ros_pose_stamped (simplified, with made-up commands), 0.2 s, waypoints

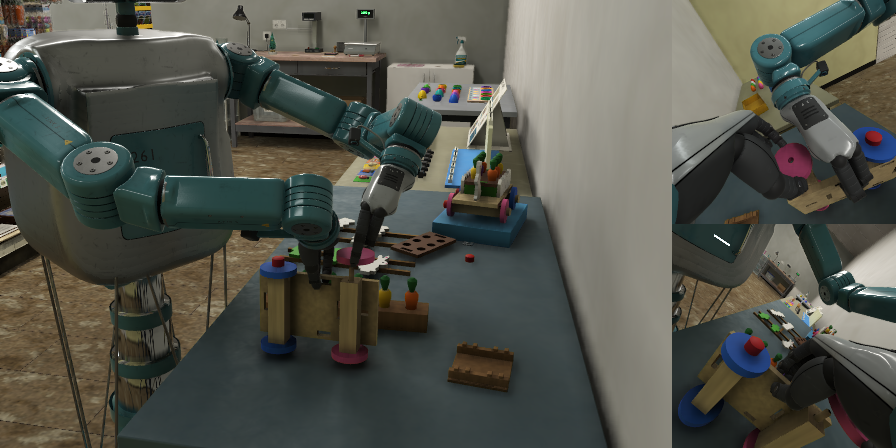R 477 39 975, -13 16 -98, -48 85 20, 5, tips 17 40 122, 24 61 125, 6 59 124. L 546 53 1040, -24 -21 -95, -55 83 -4, 35, tips 17 -13 124, 15 -81 126, 6 -45 62. Base. Camera 1151 -682 1403, -63 71 -32, 75 66 0
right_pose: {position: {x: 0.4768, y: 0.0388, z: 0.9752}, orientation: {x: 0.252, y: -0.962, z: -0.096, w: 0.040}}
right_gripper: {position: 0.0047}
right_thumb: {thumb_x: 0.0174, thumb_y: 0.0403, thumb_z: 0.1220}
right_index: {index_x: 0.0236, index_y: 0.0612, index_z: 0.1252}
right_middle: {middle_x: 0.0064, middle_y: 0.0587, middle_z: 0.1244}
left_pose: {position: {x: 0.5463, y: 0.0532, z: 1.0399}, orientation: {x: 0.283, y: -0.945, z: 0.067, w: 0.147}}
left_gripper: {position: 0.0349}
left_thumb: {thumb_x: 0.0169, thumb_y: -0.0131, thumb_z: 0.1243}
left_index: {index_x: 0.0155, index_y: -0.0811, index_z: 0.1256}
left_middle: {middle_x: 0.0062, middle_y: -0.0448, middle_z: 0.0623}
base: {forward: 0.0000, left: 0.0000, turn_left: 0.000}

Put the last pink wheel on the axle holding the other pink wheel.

right_pose: {position: {x: 0.4769, y: 0.0388, z: 0.9752}, orientation: {x: 0.252, y: -0.962, z: -0.096, w: 0.041}}
right_gripper: {position: 0.0000}
right_thumb: {thumb_x: 0.0184, thumb_y: 0.0467, thumb_z: 0.1202}
right_index: {index_x: 0.0228, index_y: 0.0566, index_z: 0.1243}
right_middle: {middle_x: 0.0062, middle_y: 0.0551, middle_z: 0.1229}
left_pose: {position: {x: 0.5352, y: 0.0536, z: 1.0306}, orientation: {x: 0.282, y: -0.945, z: 0.071, w: 0.147}}
left_gripper: {position: 0.0201}
left_thumb: {thumb_x: 0.0176, thumb_y: -0.0269, thumb_z: 0.1225}
left_index: {index_x: 0.0165, index_y: -0.0669, index_z: 0.1242}
left_middle: {middle_x: 0.0062, middle_y: -0.0448, middle_z: 0.0622}
